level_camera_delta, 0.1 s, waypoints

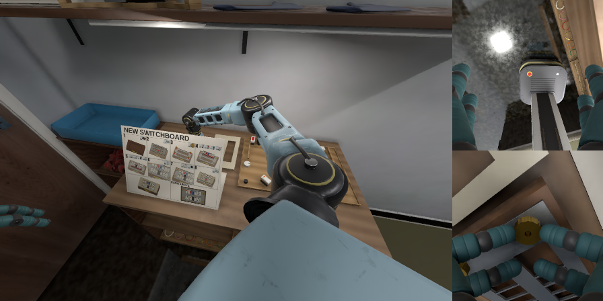R -153 585 556, -6 100 6, -71 0 -70, 19, tips 18 -17 109, 19 18 109, -19 13 106, -19 -14 106. L -464 355 76, 0 100 0, 58 0 81, 112, tips 19 66 131, 19 -66 131, -19 -66 131, -19 66 131. Base. Head -54 46. Camera 625, 0 72 70, 100 0 0

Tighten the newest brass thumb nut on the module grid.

R507500505501551500485t500503498i500496498m500500500r500500500 L500501499500500500500 B500500500 E501500
